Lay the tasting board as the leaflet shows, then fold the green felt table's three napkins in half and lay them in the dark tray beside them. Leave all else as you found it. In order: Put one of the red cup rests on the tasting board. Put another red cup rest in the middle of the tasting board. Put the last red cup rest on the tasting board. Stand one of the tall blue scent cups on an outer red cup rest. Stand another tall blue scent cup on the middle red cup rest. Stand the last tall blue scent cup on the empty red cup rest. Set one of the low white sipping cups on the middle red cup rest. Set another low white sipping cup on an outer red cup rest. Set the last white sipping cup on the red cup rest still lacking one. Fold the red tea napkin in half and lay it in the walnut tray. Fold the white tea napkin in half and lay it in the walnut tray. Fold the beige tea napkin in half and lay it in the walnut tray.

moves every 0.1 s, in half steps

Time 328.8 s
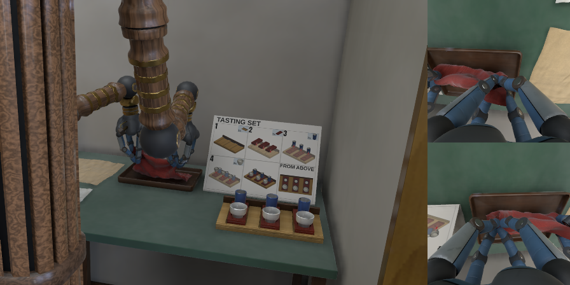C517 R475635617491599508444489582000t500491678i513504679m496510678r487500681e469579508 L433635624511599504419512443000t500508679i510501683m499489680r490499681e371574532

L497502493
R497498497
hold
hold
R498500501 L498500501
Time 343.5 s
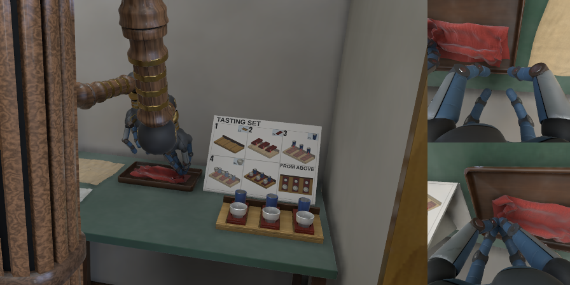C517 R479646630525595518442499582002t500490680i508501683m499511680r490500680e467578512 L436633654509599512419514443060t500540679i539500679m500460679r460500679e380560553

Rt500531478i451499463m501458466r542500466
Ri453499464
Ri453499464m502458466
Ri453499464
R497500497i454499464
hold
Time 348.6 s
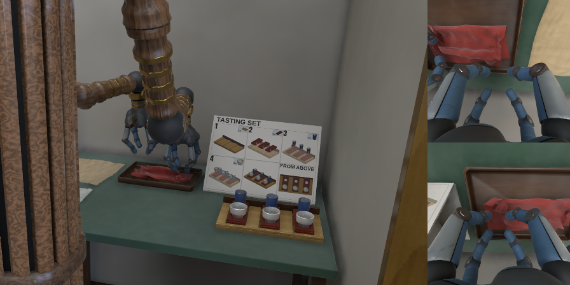C517 R478643631501600506442496582047t500466679i534500679m500533679r467500678e471574522 L436633654509599512419514443060t500540679i539500679m500460679r460500679e380560553

R485492491496500514500
R487492493496500514500
R489492493496500511500
R493494495496500508500
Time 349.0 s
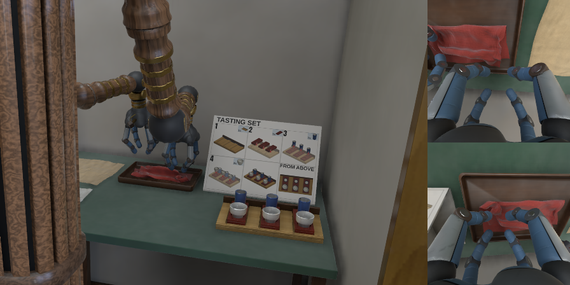C517 R475641630492600502443493582047t500466679i534500679m500533679r467500678e472573523 L436633654509599512419514443060t500540679i539500679m500460679r460500679e380560553

R495496497499500506500
R496496498500500503500
hold
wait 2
R497500497
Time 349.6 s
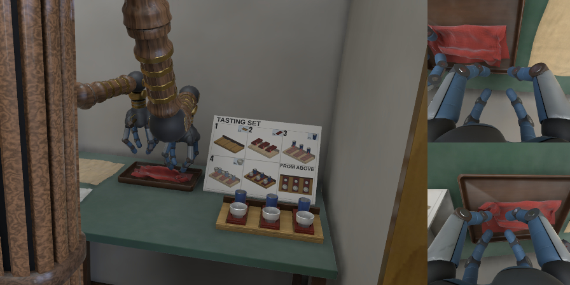C517 R475641630490599502443493582047t500466679i534500679m500533679r466500678e473573524 L436633654509599512419514443060t500540679i539500679m500460679r460500679e380560553

R497504497
R496506495
R495508494
R497512493
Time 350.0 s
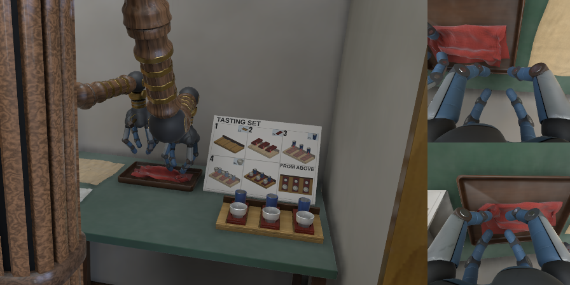C517 R475643629490599502443493582047t500466679i534500679m500533679r466500678e472573523 L436633654509599512419514443060t500540679i539500679m500460679r460500679e380560553

R497514493
R497514493
R495514494
R496514495
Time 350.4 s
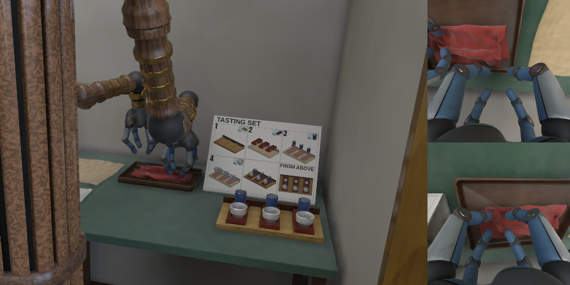C517 R474646628490599502443493582047t500466679i534500679m500533679r466500678e472573522 L436633654509599512419514443060t500540679i539500679m500460679r460500679e380560553

R497514497
R499514498
R499510498
R499506498
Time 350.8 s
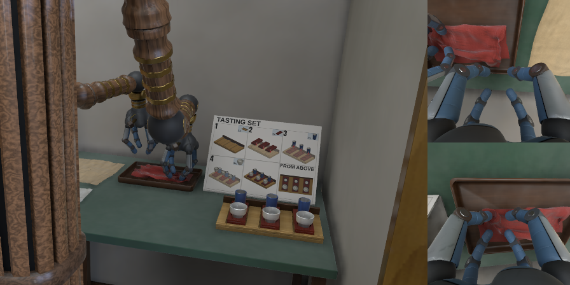C517 R474650628490599502443493582047t500466679i534500679m500533679r467500678e472573522 L436633654509599512419514443060t500540679i539500679m500460679r460500679e380560553

R497504497
R497502497
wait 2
Rm500501501
R497500500
R497502500
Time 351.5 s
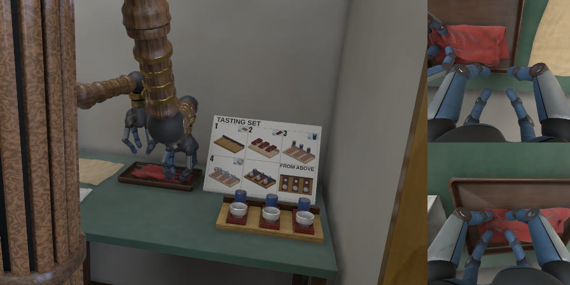C517 R474651628490599502443493582047t500466679i534500679m500533679r467500678e472573522 L436633654509599512419514443060t500540679i539500679m500460679r460500679e380560553

R497502497i500500499
hold
R499502498
Rt500499500m500501500
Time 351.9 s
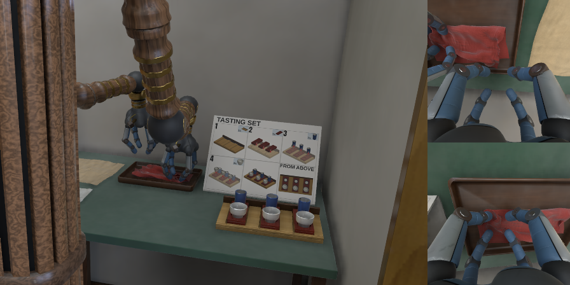C517 R474651628490599502443493582047t500467679i533500678m500533679r467500678e472573522 L436633654509599512419514443060t500540679i539500679m500460679r460500679e380560553

Ri500500501
hold
Rr499500501
hold
Rt500496500i504500500m500503500r496500501
R496502498t500489500i509500500m500508500r489500501
R495502497t500482500i515500500m500513500r481500501
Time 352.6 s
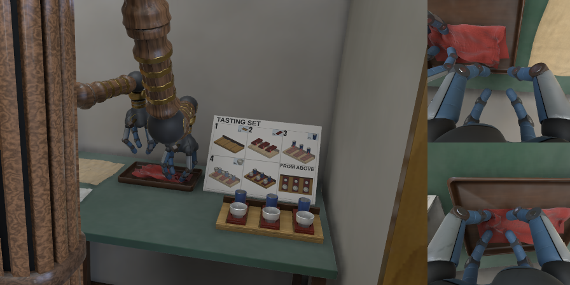C517 R474651628490600502443493582058t500461678i537500678m500538679r464500678e472573522 L436633654509599512419514443060t500540679i539500679m500460679r460500679e380560553

R493502498t500476500i522500500m500517500r474500500
R493502498t500473499i526500499m500519500r469500499
R495502497t500470499i520500500m500519500r466500499
R493504495500500503500t500472498i513500500m500516500r467501498
